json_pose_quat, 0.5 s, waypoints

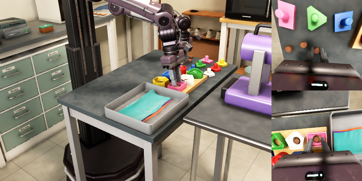R 533 101 58, 20 5 -98, 25 -97 0, 29. L 313 365 16, 0 0 -100, 26 -97 0, 20. Base. Camera 1307 -673 570, -72 52 -45, 60 80 -5
{"right": {"position": [0.533, 0.101, 0.058], "rotation": [0.012, -0.987, -0.124, -0.103], "gripper": 0.029}, "left": {"position": [0.313, 0.365, 0.016], "rotation": [0.002, -0.992, -0.129, 0.000], "gripper": 0.020}, "base": [0.000, 0.000, 0.000]}

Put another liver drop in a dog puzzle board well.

{"right": {"position": [0.533, 0.101, 0.083], "rotation": [0.016, -0.986, -0.128, -0.102]}, "left": {"position": [0.313, 0.365, 0.041], "rotation": [-0.004, -0.992, -0.126, -0.001], "gripper": 0.019}}
